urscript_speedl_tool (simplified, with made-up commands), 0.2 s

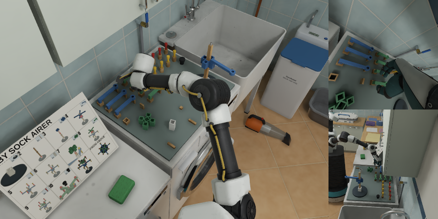R -105 893 833, 20 98 1, -49 9 87, 31, tips 15 24 124, 24 70 125, 6 69 125, -10 40 66, -21 39 59. Base. Camera 1901, 0 79 62, 100 0 0

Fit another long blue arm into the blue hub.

speedl(in_tool([0.184, 0.059, 0.059, -0.24, -0.01, -0.65]), a=5)
rq_move(174)
set_thumb([0.000, 0.000, 0.000])
set_index([0.000, 0.000, 0.000])
set_middle([0.000, 0.000, 0.000])
set_ring([0.000, 0.000, 0.000])
set_little([0.000, 0.000, 0.000])
set_base([0.000, 0.000, 0.00])
